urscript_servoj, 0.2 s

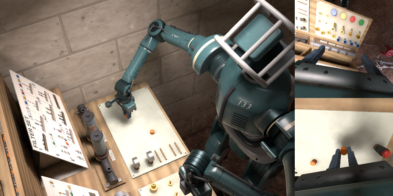R joints 39 76 -74 95 -106 58 12, 354 -448 51, 0 0 -100, 18 -98 0, 21. L joints 113 50 -94 111 109 -97 62, 406 199 413, 0 0 -100, 0 100 0, 110. Torso joints 488. Base. Camera 721 586 1530, -27 -57 -78, -88 48 -5
servoj([0.6835, 1.3220, -1.2961, 1.6573, -1.8584, 1.0059, 0.2032]) # right
rq_move(207) # right
servoj([1.9663, 0.8650, -1.6361, 1.9344, 1.8953, -1.6995, 1.0823]) # left
rq_move(0) # left
set_torso([0.488])
set_base([0.000, 0.000, 0.0000])

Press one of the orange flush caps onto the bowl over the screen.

servoj([0.7596, 1.3679, -1.2372, 1.7478, -1.8169, 1.1447, 0.2206]) # right
rq_move(254) # right
set_base([0.000, 0.000, -0.0001])
